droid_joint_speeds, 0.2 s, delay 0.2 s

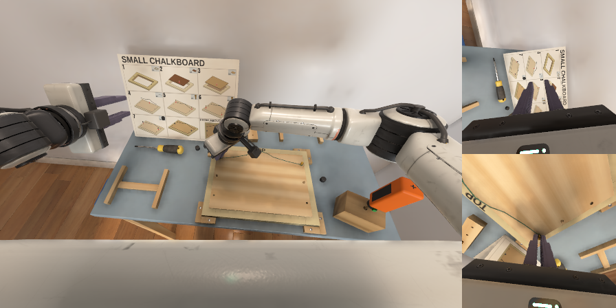R joints 70 15 -92 90 62 -67 39, 475 46 48, 21 24 -95, -65 76 5, 8. L joints 23 74 -31 141 24 -66 -25, 501 296 252, 85 0 -52, 52 -1 85, 30. Torso joints 394. Base. Head 0 57. Camera 139 0 570, 55 0 -84, 0 -100 0

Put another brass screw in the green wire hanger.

[0.07, 0.03, 0.05, 0.07, 0.06, -0.08, 0.00, 0.82, -0.01, 0.01, 0.00, 0.01, 0.00, 0.00, 0.01, 0.77, 0.000, 0.000, 0.000, 0.00, 0.00, 0.00]
